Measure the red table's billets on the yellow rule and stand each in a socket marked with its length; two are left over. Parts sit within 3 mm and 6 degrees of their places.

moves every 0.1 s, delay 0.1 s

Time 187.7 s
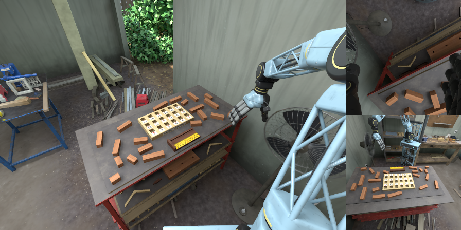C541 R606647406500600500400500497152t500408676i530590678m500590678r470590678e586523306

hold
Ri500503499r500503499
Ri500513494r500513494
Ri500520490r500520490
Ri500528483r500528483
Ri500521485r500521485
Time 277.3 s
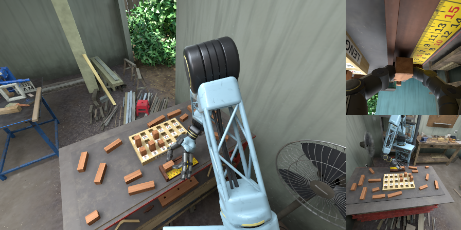C541 R501689364444571457563503423025t500475675i530609669m500524678r470611668e525540336

R507453525525471519500t500526489i500493504r500492505
R507469529529467521500
R507484528529467521500i500496502
R507496527528468520500
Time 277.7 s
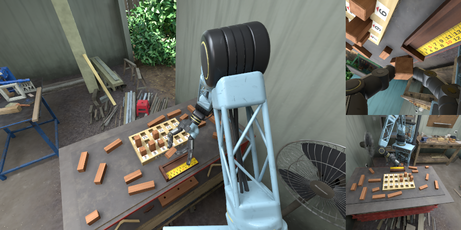C541 R503670374443571459581540458025t500475675i530601674m500523678r470601674e533532328

R507500527528469519500i500497501
R507500527528469519500
R507499527529469519500i500497501
R508500527529469519500
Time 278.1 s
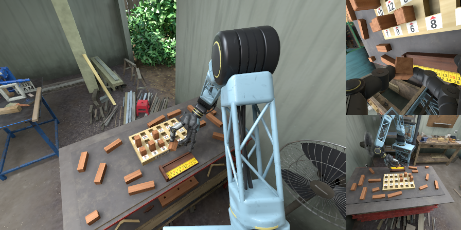C541 R506669386441571461571568517025t500475675i530597675m500523678r470600675e540535333

R508500527529469518500
R507500526529469517500e516510513
R506500527530469517500e516510512
R507500527530469518500e518511512
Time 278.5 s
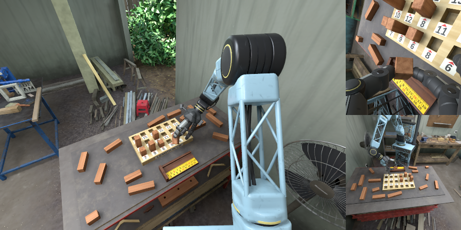C541 R509669397440571463533564569025t500475675i530596676m500523678r470600675e548539339

R507500527530469517500
R507501527530469517500
R507504527530469517500
R508511525529471515500
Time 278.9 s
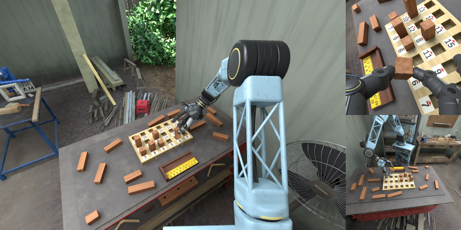C541 R511669408438570466482530594025t500475675i530596676m500523678r470600675e556544344

R506522521524477512500
R503527514517484509500
R501523507508492505500
R501513502
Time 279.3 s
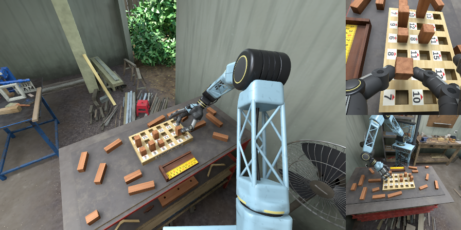C541 R513676417436570468449492585025t500475675i530596676m500523678r470600675e564552351

R500505499
hold
hold
hold
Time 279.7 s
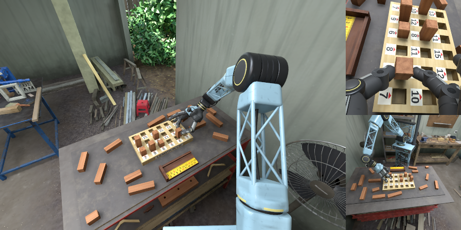C541 R514680417436569468447490584025t500475675i530596676m500523678r470600675e565555353

R496499497501501499500
R492500495
R493501495501501499500
R497505498
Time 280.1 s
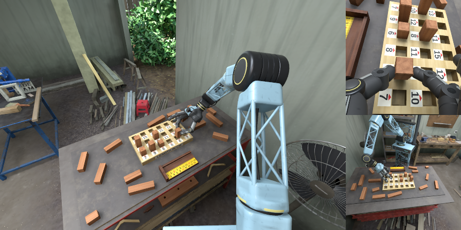C541 R512680416436570469448489585025t500475675i530596676m500523678r470600675e564553352

R500505501
R500505500
R500505500
R500507500
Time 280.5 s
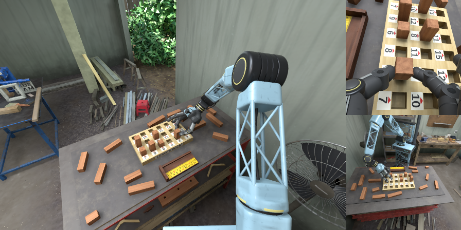C541 R511682416436571470448489585025t500475675i530596676m500523678r470600675e564554352

R500508500
R500508500
R501505500
hold
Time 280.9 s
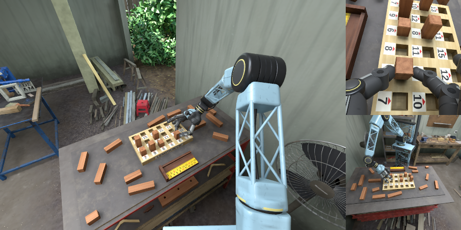C541 R511685416436571470448489585025t500475675i530596676m500523678r470600675e564555354

R500500500
hold
R500501500t500520492i500499500m500468486
R500506500t500507498m500489497
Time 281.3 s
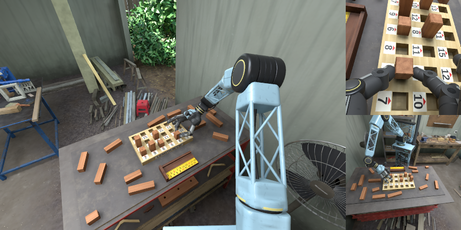C541 R511686416436571470448489585025t500475675i530596676m500523678r470600675e564556354

R500511500t500499500i500501500m500500501
R500509500i500501500m500501500
hold
Rt500499500m500500499
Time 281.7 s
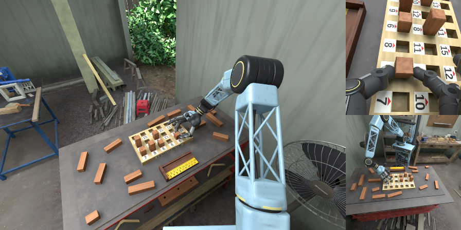C541 R511689416436571470448489585029t500473675i530596676m500526679r470600675e564558355

R500499500t500497500m500502499
R500492500t500493500i500509495m500506499r500508495
R500483500t500489500i500517491m500510500r500514491
R499472501501500500500t500492500i500520488m500508500r500515490
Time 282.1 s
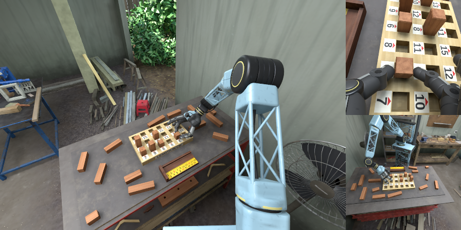C541 R511688416436571470448489585035t500470676i530597675m500528678r470601674e564557355

R498466505502500498500i500516489m500504500r500515489e490480485
R495473518504500491500i500511491r500512491
R491485531507500484500i500508493r500508493
R488496543510500479500i500506495r500504496
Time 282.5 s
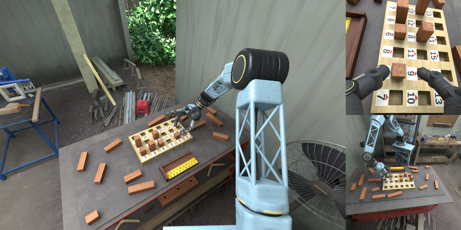C541 R511676420440575472448489585050t500463676i530619662m500535678r470620661e560550350

R487498550513501476500r500501499e456501500
R485498552514501474500r500503497e456505502
R484499552514500474500r500503497e461510505
R485500553514500473500r500505496e463516509
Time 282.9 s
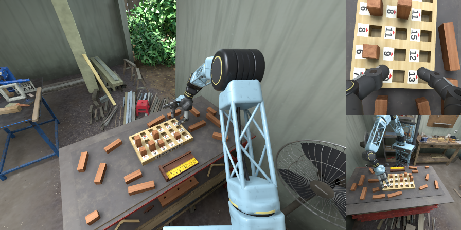C541 R506675438466593485446493584050t500462676i530625657m500535678r470621661e544550350

R485500555515501473500r500503497e463523512
R483502556516501473500e458530514
R484505554515500473500r500505496e449538514
R486514547513500476500r500505496
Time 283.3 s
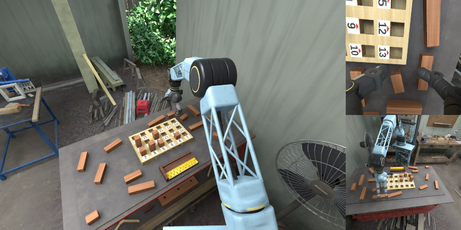C541 R501675461501600504445498583050t500462676i530625657m500535678r470619662e529560356

R488526536511500481500
R494529523508500488500r500503497
R498522511
R501512503
